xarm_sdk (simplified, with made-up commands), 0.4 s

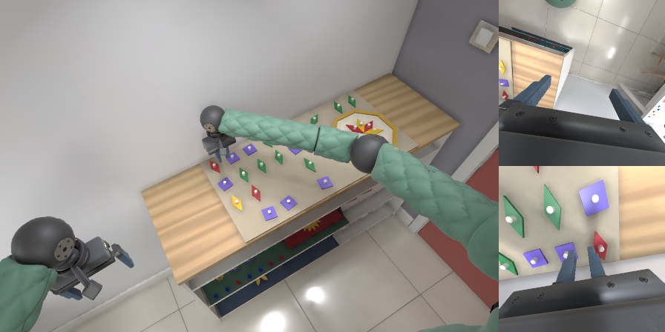R 943 -57 64, -1 0 -100, 6 100 -1, 23. L 626 397 323, 0 0 -100, 0 100 0, 110. Base. Camera 264 186 990, 51 -26 -82, -55 -83 -8
right.set_servo_cartesian([943.2, -57.4, 64.5, -179.7, -0.4, 176.5])
right.set_gripper_position(177)
left.set_servo_cartesian([626.3, 397.4, 322.7, -180.0, -0.2, -180.0])
left.set_gripper_position(850)
base.move(0.0, 0.0, 0.0)

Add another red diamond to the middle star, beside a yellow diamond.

right.set_servo_cartesian([960.0, -17.2, 48.3, -180.1, 0.0, 175.7])
left.set_servo_cartesian([626.3, 397.2, 323.0, -179.9, -0.2, -180.0])
